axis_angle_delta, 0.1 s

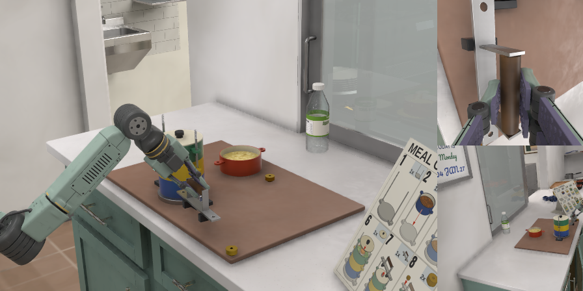R 825 -163 1153, 55 24 -80, 73 32 61, 18. Base. Camera 782 -1631 1819, 6 93 -36, 100 -8 -3

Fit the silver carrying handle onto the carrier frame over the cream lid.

position: -1.4 1.2 3.0; rotation: 0.00 0.00 1.00 1.5; gripper: 0.0
base: 0.0 0.0 0.0
